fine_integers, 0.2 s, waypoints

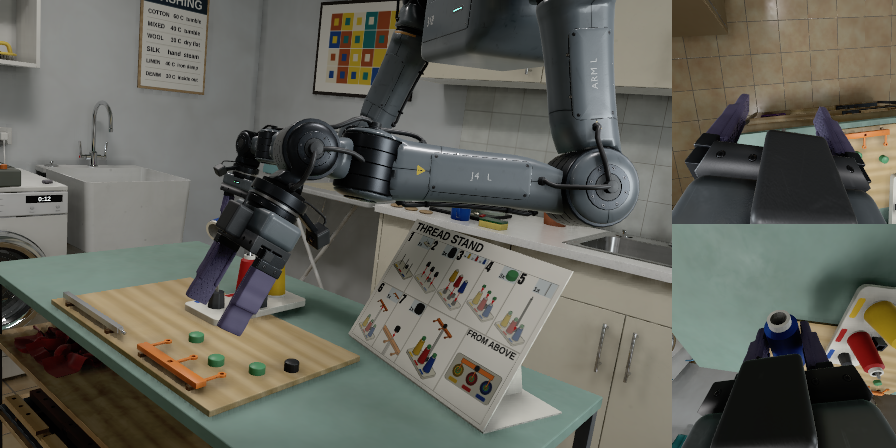R 412 -554 970, 18 0 -98, -79 60 -14, 45. L 428 334 1050, 44 18 -88, 39 -92 0, 94. Base. Camera 419 979 1280, -18 -97 -19, -98 16 10
41236,-55401,97047,-13363,26606,-1133,4545,42763,33351,105015,-28961,-5895,-7369,9400,0,0,0

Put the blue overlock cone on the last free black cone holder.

41218,-54166,98554,-14808,26789,-2648,3542,42743,33335,105010,-28963,-5895,-7374,9400,-2,3,0
